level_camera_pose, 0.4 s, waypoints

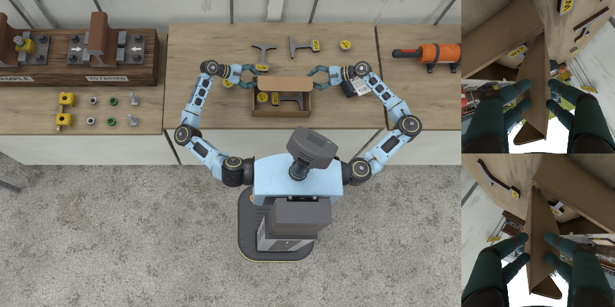R 341 1626 858, -89 46 5, 18 45 -87, 23, tips 18 -22 130, 19 17 129, -19 20 129, -19 -22 130. L 87 1626 865, 89 46 1, 22 -45 87, 24, tips 19 22 130, 19 -18 129, -19 -20 130, -19 21 129. Base. Camera 1789, -1 95 30, 100 1 0
R585907464411546505518545413023t500500500i500500500m500500500r500500500 L522906466589546501522455587024t500500500i500500500m500500500r500500500 B500500500

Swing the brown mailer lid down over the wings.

R586916456412539527520581445037t500495501i500510502m500516503r500488503 L520916457589539523522419554038t500505501i500490502m500486503r500513503
